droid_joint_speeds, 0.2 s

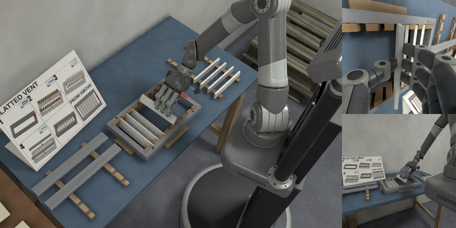R joints 58 32 37 129 23 47 -142, 465 11 96, 12 65 -75, 19 72 66, 3, tips 0 -14 175, 30 12 178, 0 12 177, -30 11 178. Torso joints 730. Camera 76 880 1392, 22 -54 -81, -89 -46 6

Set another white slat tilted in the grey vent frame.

[0.01, 0.08, 0.02, 0.02, 0.07, -0.11, -0.05, 1.00, 0.000, 0.000, 0.000, 0.000, 0.000, 0.000, 0.000, 0.000, 0.000, 0.000, 0.000, 0.000, 0.000]
